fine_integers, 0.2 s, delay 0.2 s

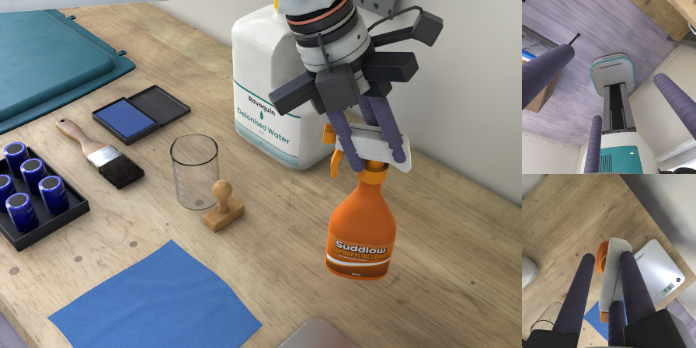R 559 -818 239, -7 -42 -91, -62 -69 36, 37. L 511 -64 284, 0 0 -100, 0 -100 0, 116. Camera 57 -697 664, 74 1 -68, 1 -100 0
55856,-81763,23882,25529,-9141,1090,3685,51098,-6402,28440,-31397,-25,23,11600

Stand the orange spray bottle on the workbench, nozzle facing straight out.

59841,-83792,22619,27443,-1119,2718,16,51067,-6373,28480,-31410,-26,1,11600
